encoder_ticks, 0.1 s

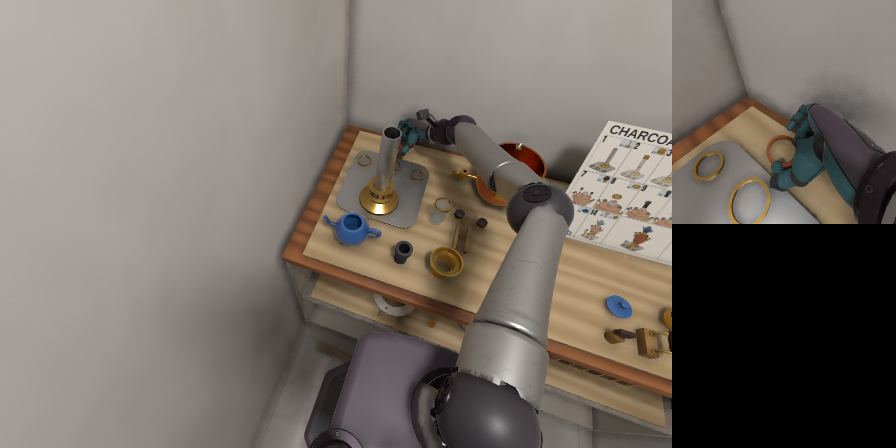R joints 9 90 58 38 -18 36 -14, 765 256 35, -21 55 -81, 93 36 0, 36, tips 15 12 112, 15 82 112, 6 44 75, -10 40 66, -21 39 60. Torso joints 655. Base. Camera 7 178 764, 48 18 -86, 35 -94 0
2145,3073,2713,2482,1848,2457,1894,36,15,12,112,15,82,112,6,44,75,-10,40,66,-21,39,60,655,0,0,2048

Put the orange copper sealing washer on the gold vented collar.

2139,3088,2711,2468,1847,2454,1883,36,15,12,112,15,82,112,6,43,74,-10,40,66,-21,39,60,655,0,0,2048
